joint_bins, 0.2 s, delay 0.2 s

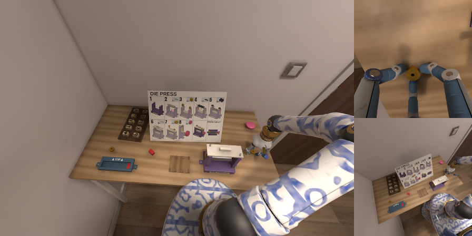R joints 66 46 40 111 -46 41 -48, 418 -247 17, 0 0 -100, 64 77 0, 31, tips 0 -24 146, 20 12 147, -21 12 146. Torso joints 583. Base. Camera 17 156 744, 65 4 -76, 7 -100 0

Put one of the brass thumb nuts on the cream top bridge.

128 128 128 128 128 128 128 18 128 126 128 128 129 128 127 129 128 128 128 128 128
